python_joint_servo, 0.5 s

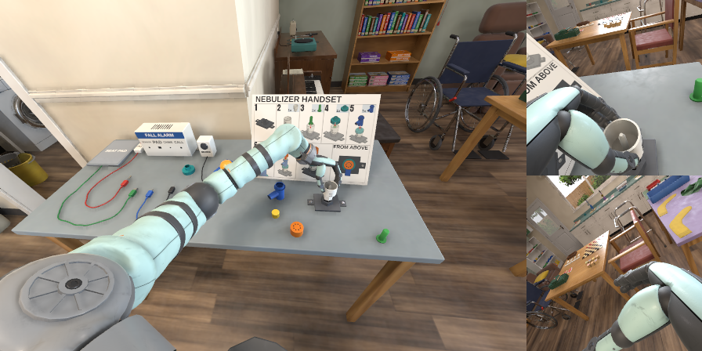R joints -49 91 90 144 -148 93 -42, 385 -387 410, 93 27 -23, 21 -94 -28, 81, tips 13 -10 103, 18 89 104, 3 90 105. L joints 57 33 -27 70 103 -82 23, 595 103 78, -29 -40 -87, -81 58 0, 35, tips 12 -12 104, 17 -60 105, 3 -60 105. Torso joints 242. Base. Head 30 36. Camera 134 43 533, 61 40 -68, 50 -86 -6
right.servo_j([-0.861, 1.590, 1.576, 2.512, -2.586, 1.621, -0.740])
right.gripper.move(0.081)
right.move_thumb(0.013, -0.010, 0.103)
right.move_index(0.018, 0.089, 0.104)
right.move_middle(0.003, 0.090, 0.105)
left.servo_j([0.992, 0.579, -0.472, 1.219, 1.802, -1.428, 0.393])
left.gripper.move(0.035)
left.move_thumb(0.012, -0.012, 0.104)
left.move_index(0.017, -0.060, 0.105)
left.move_middle(0.003, -0.060, 0.105)
torso.move(0.242)
base.move(0.000, 0.000, 0.000)
head.move(0.526, 0.637)

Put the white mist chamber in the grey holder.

left.servo_j([0.977, 0.568, -0.474, 1.207, 1.786, -1.409, 0.368])
left.gripper.move(0.021)
left.move_thumb(0.013, -0.034, 0.100)
left.move_index(0.017, -0.046, 0.101)
left.move_middle(0.003, -0.052, 0.103)
